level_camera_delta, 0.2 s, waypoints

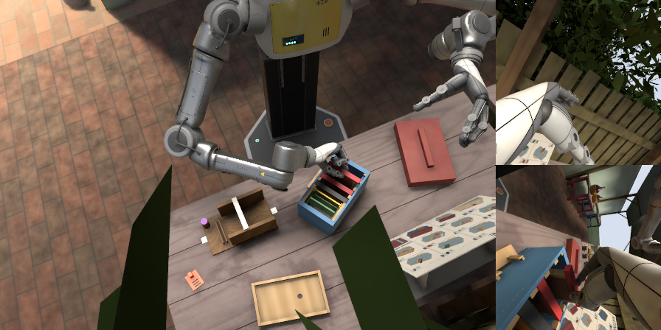R 169 1244 568, 59 70 -40, 60 -5 80, 4, tips 16 36 134, 17 64 135, 7 49 67, -11 46 60. L 328 811 477, -74 30 -60, -59 13 79, 104, tips 9 10 133, 25 -112 135, 6 -113 135, -11 -113 131. Base. Camera 1405, -10 90 43, 99 11 0

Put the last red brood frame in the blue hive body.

R500515500500500500496t501514495i502486496m500499500r500500500 L500500500500500500500 B500500500
